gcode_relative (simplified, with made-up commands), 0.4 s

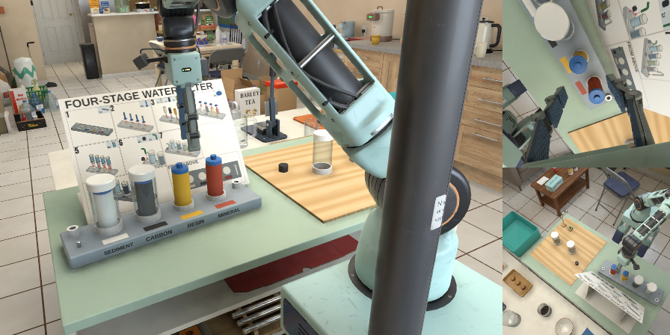R 516 138 196, 0 -2 -100, 99 -16 0, 73. Base. Camera -300 415 483, 81 -43 -39, -47 -88 -2

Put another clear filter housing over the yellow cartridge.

G91 G1 X7.8 Y-92.3 Z0.2 A-1.4 B0.2 C12.8 S73.9
